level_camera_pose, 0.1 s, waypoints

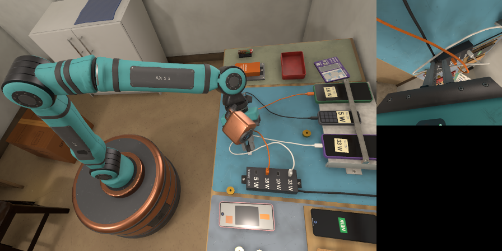R 37 676 306, 16 76 -63, 95 -28 -10, 15. Camera 1568, -20 84 51, 97 24 0
R509669326516576437595472490015

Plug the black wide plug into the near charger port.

R510665321529587459575453453000
